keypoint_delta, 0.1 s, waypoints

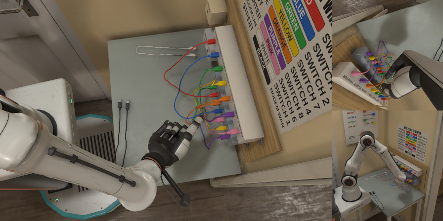R 87 688 197, 64 1 76, -12 99 9, 7, tips 21 46 176, 22 86 178, 8 62 106, -14 57 94, -30 55 84. Camera 920, -1 95 32, 100 1 0

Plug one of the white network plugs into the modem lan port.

R478500531510497490503504496t500500500i499501500m501500499r500500500l500500500
